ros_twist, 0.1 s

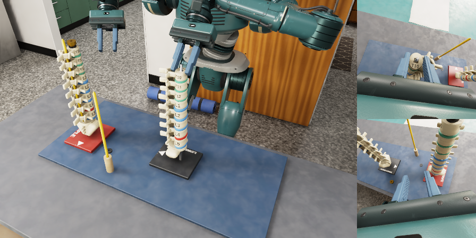R 419 -203 307, 63 35 -69, 50 -87 1, 35. L 512 112 351, 72 0 -69, 0 -100 0, 29. Base. Camera 1103 405 701, -70 -36 -61, -45 89 0

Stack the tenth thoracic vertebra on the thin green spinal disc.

right_twist: {linear: {x: 0.008, y: 0.004, z: -0.009}, angular: {x: 0.00, y: 0.00, z: 0.00}}
right_gripper: {position: 0.035}
left_twist: {linear: {x: 0.000, y: 0.000, z: 0.000}, angular: {x: 0.00, y: 0.00, z: 0.00}}
left_gripper: {position: 0.020}
cmd_vel: {linear: {x: 0.000, y: 0.000}, angular: {z: 0.00}}
